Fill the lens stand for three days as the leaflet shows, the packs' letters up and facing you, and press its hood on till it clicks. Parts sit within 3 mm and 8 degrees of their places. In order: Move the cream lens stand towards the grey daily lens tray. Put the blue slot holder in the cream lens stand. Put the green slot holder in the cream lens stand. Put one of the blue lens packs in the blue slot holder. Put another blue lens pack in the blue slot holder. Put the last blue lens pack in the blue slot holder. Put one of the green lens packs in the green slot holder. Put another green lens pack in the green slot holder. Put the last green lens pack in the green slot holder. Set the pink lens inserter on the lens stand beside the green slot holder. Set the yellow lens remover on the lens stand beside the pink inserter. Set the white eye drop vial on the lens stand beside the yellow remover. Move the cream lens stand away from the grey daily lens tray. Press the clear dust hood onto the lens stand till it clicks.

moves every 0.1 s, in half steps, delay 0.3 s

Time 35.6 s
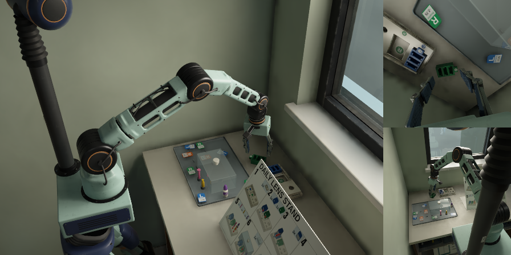C535 R559757574512598516405506532077e495643515

R500490503468434482500
R502496501464432484494
R500502500462432487500
R499506502462438490500
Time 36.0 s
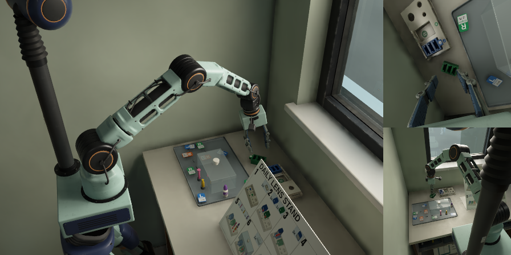C535 R559752574523597505404523482059e490638519

R500512503463442491500
R500518503465446492500
R500522500468456495500
R500524500474466497500
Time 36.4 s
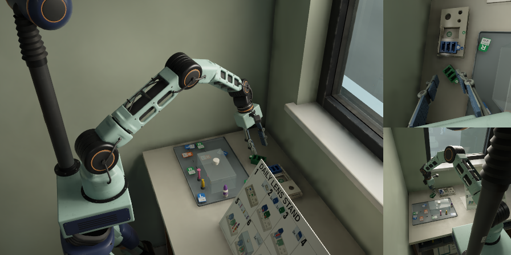C535 R559753575533594491429518432052e487639526

R500526500483476499500
R500524500490486500500
R500514500
hold
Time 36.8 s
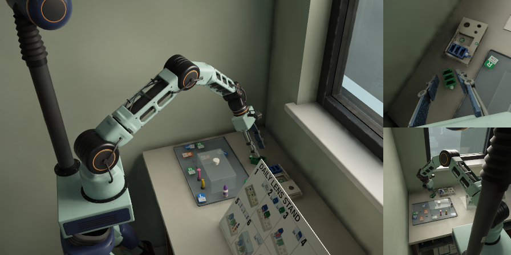C535 R559758575540590482454503411052e485644532

hold
R502510501
R502522501
R502524501
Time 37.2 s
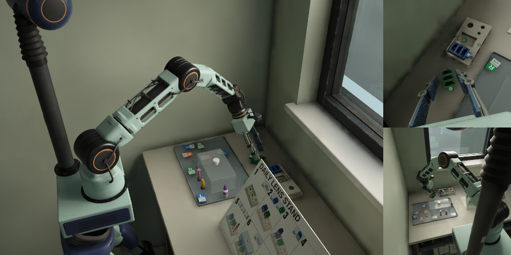C535 R559761575541589481458500409052e485646534

R502516501
R500512500
R500512500
R500508500
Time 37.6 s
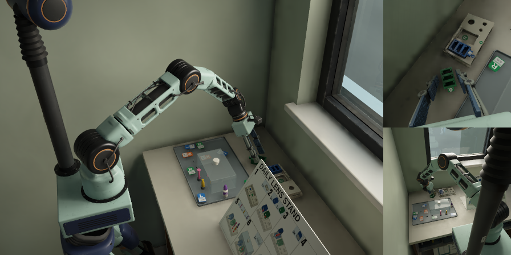C535 R559764575541589481458500409052e486649535

hold
hold
R500500500500500500479
R500500500
